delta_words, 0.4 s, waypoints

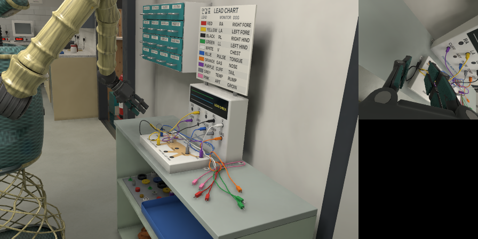R -173 416 1538, 66 72 20, 64 -40 -66, 43. Base. Camera 1328, 1 29 96, 100 -4 0

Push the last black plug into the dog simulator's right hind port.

R left 31 down 36 near 16 tipaway 19 cw 21 tipleft 1 open 7 B500500500
